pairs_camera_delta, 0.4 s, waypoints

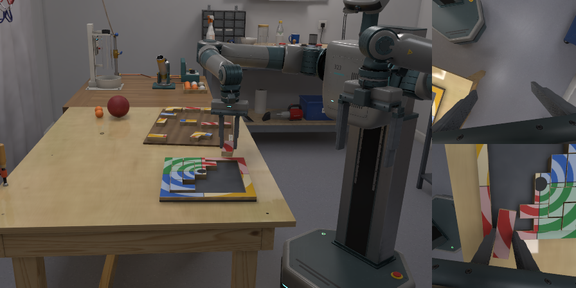R 46 3 1627, -2 94 34, -99 -6 11, 38. L 355 21 1071, -2 94 33, 58 28 -76, 128. Base. Camera 620, 2 -94 -33

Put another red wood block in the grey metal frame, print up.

R: position x=+17 y=+43 z=-35 rotation rx=-0.2 ry=-9.7 rz=-3.1 grip=-12 | L: position x=+0 y=+0 z=+0 rotation rx=+0.0 ry=+0.0 rz=+0.0 | base forward=+0 left=+0 turn_left=+0.1
